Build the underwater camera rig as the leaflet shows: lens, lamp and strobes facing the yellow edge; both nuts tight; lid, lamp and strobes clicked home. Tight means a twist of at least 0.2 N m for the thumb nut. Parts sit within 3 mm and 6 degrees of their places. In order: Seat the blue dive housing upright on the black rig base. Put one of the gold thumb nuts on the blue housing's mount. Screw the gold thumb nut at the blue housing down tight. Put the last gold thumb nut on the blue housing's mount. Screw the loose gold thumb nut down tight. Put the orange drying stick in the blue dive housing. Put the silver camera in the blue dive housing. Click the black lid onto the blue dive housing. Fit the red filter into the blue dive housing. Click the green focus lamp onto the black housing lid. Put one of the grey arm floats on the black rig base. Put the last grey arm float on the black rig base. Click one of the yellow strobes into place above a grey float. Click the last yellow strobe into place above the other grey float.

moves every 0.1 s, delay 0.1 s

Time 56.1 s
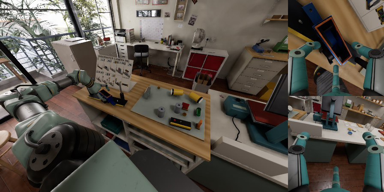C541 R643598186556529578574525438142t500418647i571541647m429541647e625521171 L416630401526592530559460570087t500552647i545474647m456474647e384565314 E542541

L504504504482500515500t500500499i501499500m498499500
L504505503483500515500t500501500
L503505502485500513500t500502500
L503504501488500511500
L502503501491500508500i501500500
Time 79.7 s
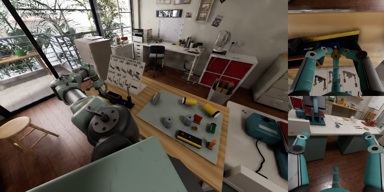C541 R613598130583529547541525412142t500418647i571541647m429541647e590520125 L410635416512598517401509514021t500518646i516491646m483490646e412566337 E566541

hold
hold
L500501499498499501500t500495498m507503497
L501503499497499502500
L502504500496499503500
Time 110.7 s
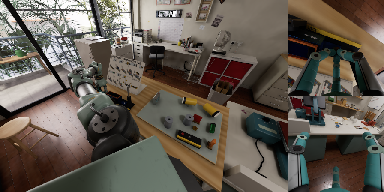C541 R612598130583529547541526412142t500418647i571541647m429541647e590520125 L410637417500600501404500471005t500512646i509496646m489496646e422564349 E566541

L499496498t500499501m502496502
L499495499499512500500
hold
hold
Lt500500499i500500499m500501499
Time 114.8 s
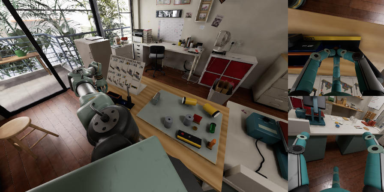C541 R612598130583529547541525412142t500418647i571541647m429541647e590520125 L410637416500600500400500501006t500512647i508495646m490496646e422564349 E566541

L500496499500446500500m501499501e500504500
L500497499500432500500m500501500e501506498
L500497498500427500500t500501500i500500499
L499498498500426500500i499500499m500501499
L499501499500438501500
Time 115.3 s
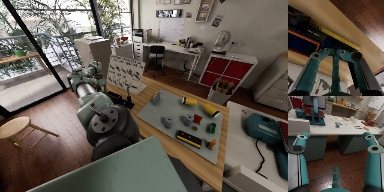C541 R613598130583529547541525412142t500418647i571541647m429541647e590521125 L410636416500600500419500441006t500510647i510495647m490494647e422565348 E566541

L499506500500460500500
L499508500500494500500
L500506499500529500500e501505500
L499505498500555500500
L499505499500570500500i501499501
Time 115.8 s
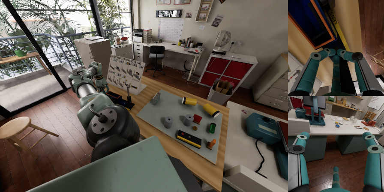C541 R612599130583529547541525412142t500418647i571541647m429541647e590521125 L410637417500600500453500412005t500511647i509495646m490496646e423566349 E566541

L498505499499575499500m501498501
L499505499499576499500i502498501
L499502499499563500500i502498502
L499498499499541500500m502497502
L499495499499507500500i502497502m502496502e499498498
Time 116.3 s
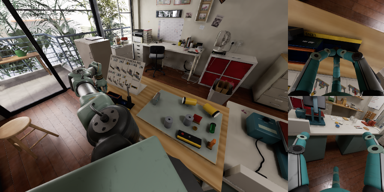C541 R612598130583529547541526412142t500418647i571541647m429541647e590521125 L410637417500600500401500489005t500511647i508496646m490496646e423564349 E566541

L499495499500473500500i503498502e498501499
L500497499500446500500i501499501e499505497
L500498498500432500500i500501499m499501499
L500498498500427500500i499501499
L499498498500426501500
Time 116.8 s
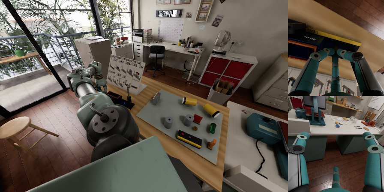C541 R613598130583529547541525412142t500418647i571541647m429541647e590521125 L411636416500600500409500459007t500512647i510493648m491493647e422564348 E566541

L499501499500438501500
L499506499500460501500
L500508499500494500500e502509500
L499506499500529500500
L499505499500555499500
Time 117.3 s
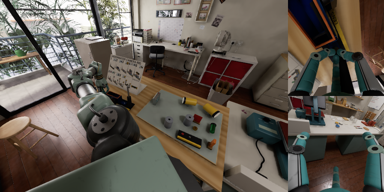C541 R612598130583529547541525412142t500418647i571541647m429541647e590520125 L410637416499600500460499408006t500511647i509495646m490495646e423566349 E566541

L498505499500569499500
L498505499499574499500
L499505499499576500500m502499501e501499502
L499502499499564500500i502498502
L499498499499542500500
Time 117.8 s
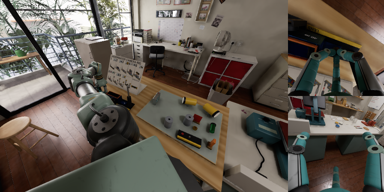C541 R612598130583529547541526412142t500418647i571541647m429541647e590520125 L410637417500600500405500470006t500512647i509496646m489496646e423564349 E566541

L499496499
L499496499m501497501
L500496499
Lm499500500
Li500501500
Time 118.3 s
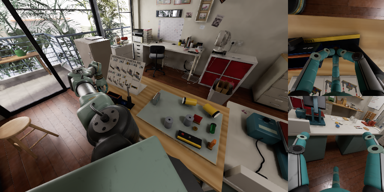C541 R613598130583529547541525412142t500418647i571541647m429541647e590521124 L410637416500600499400500506007t500512647i510494648m491493647e423564349 E566541

Li499501499
hold
L499499499
L499499499501496500500
L499499499501477500500
L499499498501454500500
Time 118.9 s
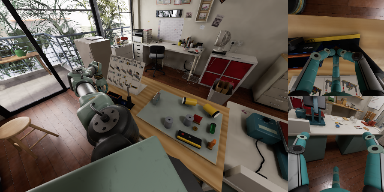C541 R613598130583529547541525412142t500418647i571541647m429541647e590521124 L411637416500600500400500505006t500512647i509495647m490494647e423564349 E566541

L499498498500436500500
L499498499500429500500e500506498
L500498499500427500500
L500500500500430500500
L499504499500448500500
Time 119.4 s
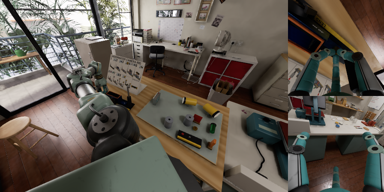C541 R612598130583529547541525412142t500418647i571541647m429541647e590520125 L410636416500600500433500426006t500512647i509495647m490494647e422565348 E566541

L499507499500475500500
L499507499500513500500
L499506498500543500500
L499505498499564500500e501500501
L499505498499572500500i501499501
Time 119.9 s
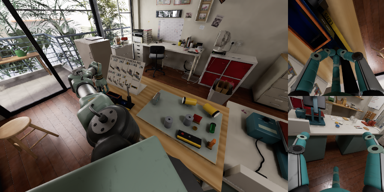C541 R612598130583529547541526412142t500418647i571541647m429541647e590520125 L410637417500600501438500421006t500512647i508495646m490495646e422566349 E566541

L499505499499575500500i502499501
L498504499499572500500m501499501
L498500498499553500500t500499499
L499496498499527500500t500498499m502498501
L499496498499489500500i502498501e498500498
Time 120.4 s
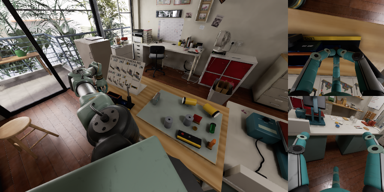C541 R612599130583529547541525412142t500418647i571541647m429541647e590521125 L410637416499600500400499501006t500512647i509495646m489495646e423564349 E566541

L499496499500458500500t500499500i501500501e499504500
L499497499500437500500i499500500m500501500
L499497499501429500500i499501500m499501500
L500498498500426500500
L500499499500429500500
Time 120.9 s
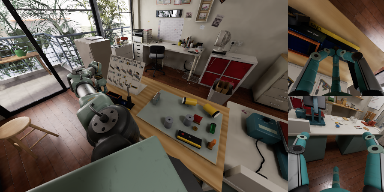C541 R613598130583529547541525412142t500418647i571541647m429541647e590521125 L410636416500600500419500441005t500510646i510494647m491494647e422565348 E566541

L500504499500449500500e502508501
L499507500500475500500
L499507499500513500500
L499506498500543500500i500499500
L498506498500564500500t500501500
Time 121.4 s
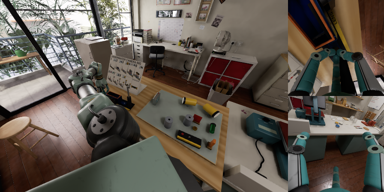C541 R612599130583529547541526412142t500418647i571541647m429541647e590521125 L410637417500600500452500412005t500511646i509495646m490495646e423567349 E566541

L498506499499573500500e500499500
L498505499499575500500i502499500e500499501
L499504499499572500500i502499501m501498501e500500501
L498500498499553500500i502498501
L499496498499527500500t500499500i502498502
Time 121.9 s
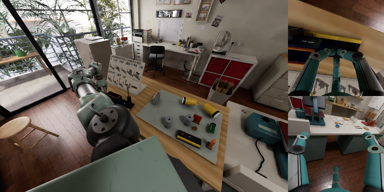C541 R612599130583529547541525412142t500418647i571541647m429541647e590521125 L410637417500600501401500490006t500512647i509496646m490496646e422565349 E566541

L499495498499489500500m501497501
L499496498500458500500i501499501m501497501
L499497499500437500500i499500500m500499500
L500498499501428500500i499501499m500501500
L500498499500426500500e501506500
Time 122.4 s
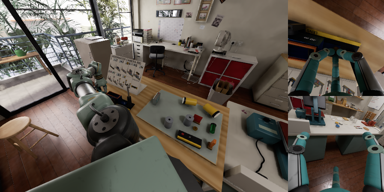C541 R613598130583529547541525412142t500418647i571541647m429541647e590521125 L410636416500600500409500459007t500511647i510494647m491493647e422564348 E566541

L500499499500429500500
L499503499500449500500
L499507499500475500500
L499507499500513500500
L499506498500543500500m499500500
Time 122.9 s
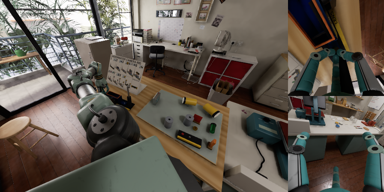C541 R612598130583529547541525412142t500418647i571541647m429541647e590520125 L410637416500600500460500408005t500511647i510495646m491494646e422566348 E566541

L499505498500564500500e499500501
L499505499499573500500i501500501
L499505499499575500500m500499501
L499504499499572500500
L499500498499553500500i502499502
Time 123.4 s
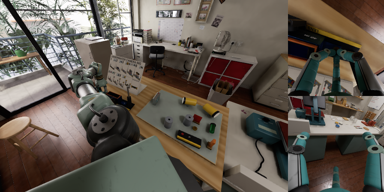C541 R612599130583529547541526412142t500418647i571541647m429541647e590521125 L410638417500600501404500471005t500512647i508495646m490496646e423565349 E566541

L499496499499527500500m501498502
L499495499499489500500i503499502m501497502e499501499
L499496499500458500500
L499497498500437500500i501500500
L499498498501429500500i500500499m500501499
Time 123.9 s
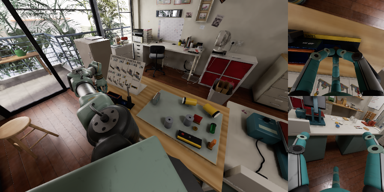C541 R613598130583529547541525412142t500418647i571541647m429541647e590521124 L410637416500600500402500478007t500511647i510494647m490493648e423564348 E566541

L500498499500426500500i499500499
L500499499500429500500e501506499
L500503499500448500500
L499507499500475500500
L499507499500513500500
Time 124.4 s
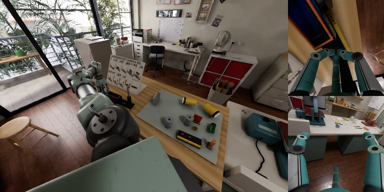C541 R613598130583529547541525412142t500418647i571541647m429541647e590521125 L410637416500600500458500409006t500511647i510494647m490495647e422566348 E566541

L499506499500544500500
L499505499500564500500
L499505499499573500500i501500501e500499500
L499505499499575500500m501498501
L499504499499572500500
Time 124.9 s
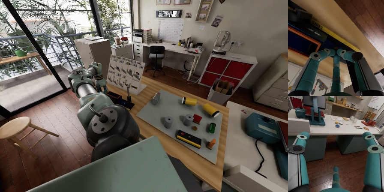C541 R612599130583529547541526412142t500418647i571541647m429541647e590521125 L410637417500600500412500452006t500512647i509495646m490496646e422565349 E566541

L499500499499553500500
L499496499499526500500i502499502m502497502
L499496499499489500500m502496502
L499496499500458500500
L499497498500437500500i500500499m500498500e499505497
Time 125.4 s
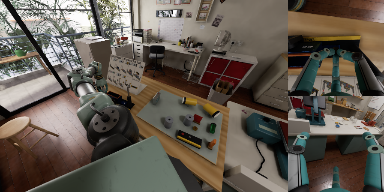C541 R613598130583529547541525412142t500418647i571541647m429541647e590520125 L410637416500600500400500494006t500511647i510494648m491494648e423564349 E566541

L499497498501429500500m500500499
L500498498501426500500m499502499
L500499499500430500500
L500504500500449500500
L499508500500475500500
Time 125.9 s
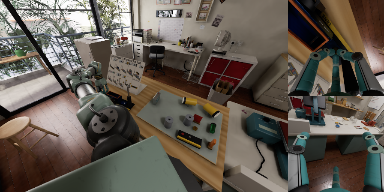C541 R613598130583529547541525412142t500418647i571541647m429541647e590520125 L410636416500600500448500414006t500511647i510494646m491494647e422565348 E566541

L499507499500512500500
L499505498500543500500e500503500
L499505498499564500500e501501501
L499505499499573500500i500500501
L499505499499575500500m500498501
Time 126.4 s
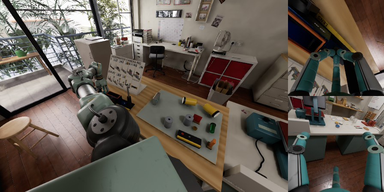C541 R612599130583529547541526412142t500418647i571541647m429541647e590521125 L410637417500600500424500435005t500511647i509494646m490496646e422566349 E566541

L499504499499572500500i501500502
L499500499499553500500m500497502
L499496499i502500502m500496502
L499496499
L499496499500504499500i503500501
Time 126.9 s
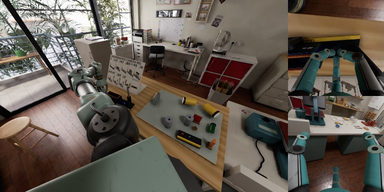C541 R612598130583529547541525412142t500418647i571541647m429541647e590521125 L410637416499600500400499505006t500511647i509495647m490495647e423564349 E566541

Li501500500m500499500
Li500500499m500501499
hold
hold
L499499499500477500500m500501500e500504500
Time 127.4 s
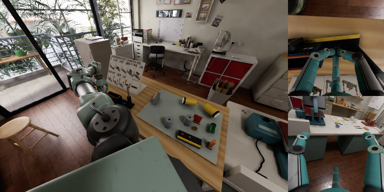C541 R613598130583529547541525412142t500418647i571541647m429541647e590521125 L410636416500600500400500507006t500511647i510495647m491494647e422563349 E566541

L499499499500454500500
L500499499500434500500
L500499499500428501500
L500499499500426501500e500506498
L500499499500429501500
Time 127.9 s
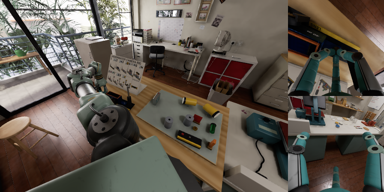C541 R613598130583529547541525412142t500418647i571541647m429541647e590521124 L410637416500600500419500441006t500511647i510495647m491494647e422565348 E566541

L500503499501448500500
L499507499500475500500
L499507499500513500500
L499506499500543500500
L499505499500564500500i500499501e499500500
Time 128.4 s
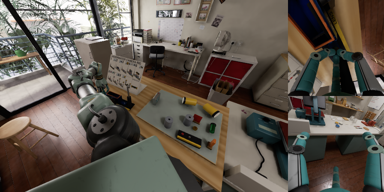C541 R612598130583529547541526412142t500418647i571541647m429541647e590521125 L410637417499600500452500412005t500511647i509495646m490495646e423566349 E566541

L499505499499572500500
L498505499499575500500m500498501
L498504498499572500500m501497501
L498500498499553500500i502498502
L499496499499527500500i503499502
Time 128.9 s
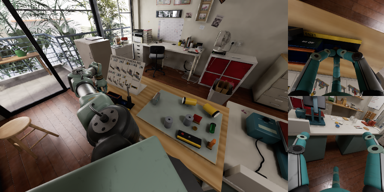C541 R612599130583529547541525412142t500418647i571541647m429541647e590521125 L410637417500600501401500489005t500512647i507494646m490497646e422565349 E566541

L499496499499489500500m501496502e500500501
L500496499500458500500i504500501m501496501e499504500
L500497499500437500500i501500500m501500500e500506498
L500497498500429500500i500501499m500501499
L499498499500426500500m500502499
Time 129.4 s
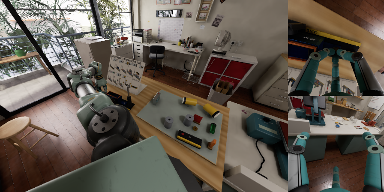C541 R613598130583529547541525412142t500418647i571541647m429541647e590520124 L410637416500600500409500459007t500511647i511494647m491493647e422564348 E566541

L499499499500429500500
L499504500501449500500
L500508499500475500500
L499507499500513500500
L499505498500543500500i500499501e500503499
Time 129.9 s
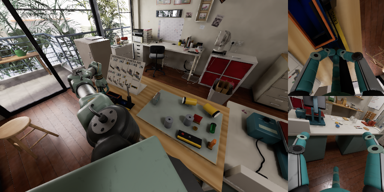C541 R612598130583529547541525412142t500418647i571541647m429541647e590520125 L410637416500600500460500408005t500511647i510496646m491495646e422566349 E566541

L499505498500564500500m500499501e499502500
L499505499499573500500e500500498
L499505499499575500500e501498502
L498504499499572500500i503501502m501496502e501498503
L498500499499553500500i504502502m501495502
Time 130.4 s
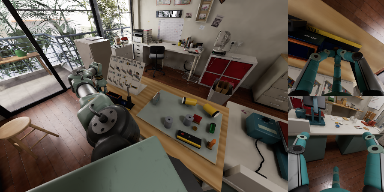C541 R612599130583529547541525412142t500418647i571541647m429541647e590521125 L410638417500600500404500471006t500511647i506492646m489500645e423566349 E566541

L498496499m501494502
L499496499i506503502m501493502
L500496499i505502502m500494502
Li501500500m500499500
L500497499500501500500i499500499
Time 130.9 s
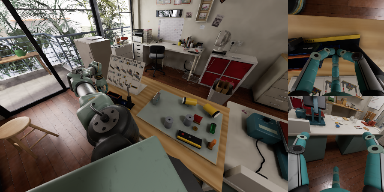C541 R613598130583529547541525412142t500418647i571541647m429541647e590521124 L410637416500600500400500506008t500511647i512495648m491492648e422564348 E566541

Lm500502499
hold
L499499499
hold
hold
L499499499501477500500
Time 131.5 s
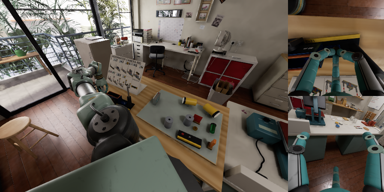C541 R613598130583529547541525412142t500418647i571541647m429541647e590521125 L410637416500600499400500507006t500511647i510495647m491494647e423564349 E566541

L499499499501454500500
L499499499501434500500
L500498499500428500500e501506500
L500498499500426500500
L499499499500429500500
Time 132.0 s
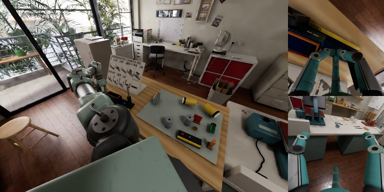C541 R613598130583529547541525412142t500418647i571541647m429541647e590521125 L410637416500600500419500442006t500511647i510495647m491494647e422564348 E566541

L499504499500448500500
L499509499500474500500
L499508499500508500500
L499507499500534500500
L498507499499551500500i500498501m499500501
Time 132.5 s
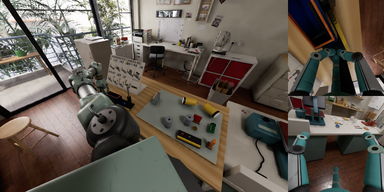C541 R612599130583529547541526412142t500418647i571541647m429541647e590521125 L410638417500600500454500411005t500511647i509496646m491495646e423567349 E566541

L498506499499557500500e500501500
L498506499499559500500i502498502e499502498
L498505499499557500500m498498502
L498501499499542500500i503498502
L498496499499525500500i504498503m498497503
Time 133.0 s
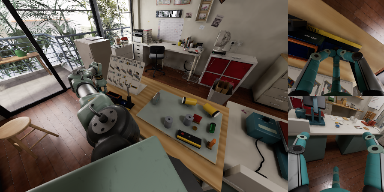C541 R612598130583529547541526412142t500418647i571541647m429541647e590520125 L410637417499600500406500467004t500511647i507495645m491496645e423566349 E566541

L499495500
Li504499502m498497502
L500497499i503500501m499498501
Li500501499m500499500
Li499501499m501501499
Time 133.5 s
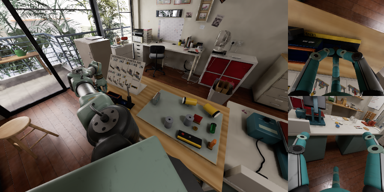C541 R613598130583529547541525412142t500418647i571541647m429541647e590520125 L410636416499600499402499481008t500511647i511493648m489493648e423564349 E566541

Li498501499
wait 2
L499499499501481500500
L499499499501463500500
L499498499501447500500
L499498499500443500500
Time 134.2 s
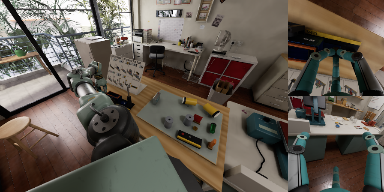C541 R613598130583529547541525412142t500418647i571541647m429541647e590520125 L410636416499600500406499466006t500511647i510495647m490494647e422564348 E566541

L499498499500441500500e501506499
L500500499500444500500
L500504499500459500500
L500509498500481500500
L500508498500511500500
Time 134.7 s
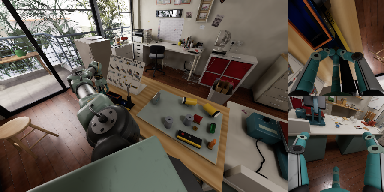C541 R613598130583529547541525412142t500418647i571541647m429541647e590520125 L410637416500600500456500410006t500511647i510495647m490494647e422566348 E566541

L499507498500535500500i500499500
L498507498499551500500
L498507499499557500500
L498507499499559500500i502500501m501498501
L498506499499557499500i503501501e501501500
